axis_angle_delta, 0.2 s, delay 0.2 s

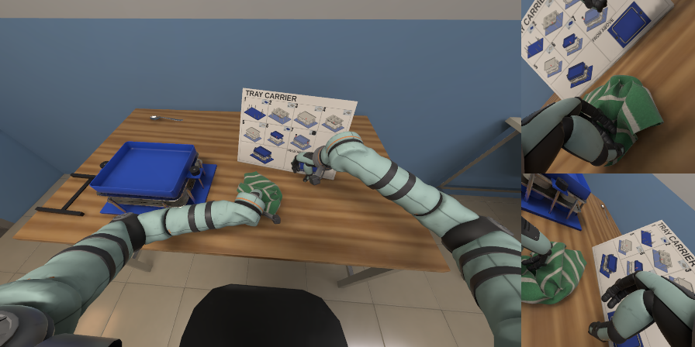R 503 -98 131, 0 0 -100, 82 57 0, 32, tips 12 17 105, 18 62 105, 3 62 105. L 438 43 13, 2 0 -100, -100 0 -2, 8, tips 13 -24 104, 18 -50 105, 3 -40 105. Base. Head 4 44. Camera 138 5 582, 62 5 -78, 7 -100 -1

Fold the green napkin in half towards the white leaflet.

right position: 0.0 0.0 0.0; rotation: -0.96 0.28 -0.07 0.1; gripper: 3.2; thumb: 0.0 0.0 0.0; index: 0.0 0.0 0.0; middle: 0.0 0.0 0.0
left position: -0.1 0.1 -0.5; rotation: 0.73 -0.59 0.35 0.1; gripper: 0.0; thumb: 0.1 -1.4 -0.4; index: -0.1 0.8 -0.2; middle: 0.0 0.2 -0.2
base: 0.0 0.0 0.0
head: -0.2 0.0
